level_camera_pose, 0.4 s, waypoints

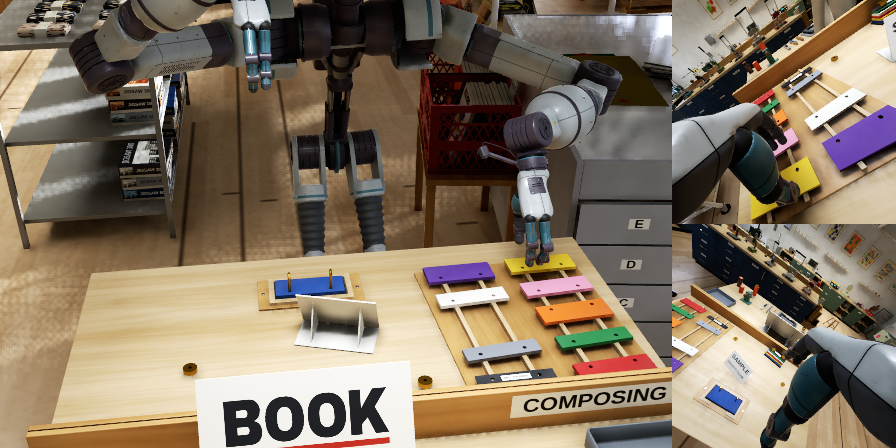R -160 525 1510, 0 100 0, 17 0 -99, 119, tips 21 -14 152, 30 130 154, 6 130 155. L 405 942 1510, 0 100 -1, -14 1 99, 70, tips 21 -13 153, 30 -104 155, 6 -103 155. Base. Camera 1022, -1 50 86, 100 2 0
R460631627500600500517500401119t500500500i500500500m500500500 L601736628500600499486501599070t500500500i500500500m500500500 B500500500

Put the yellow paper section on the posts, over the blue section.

R460631627500600500516500401119 L611736629500600500486500599070t500501499
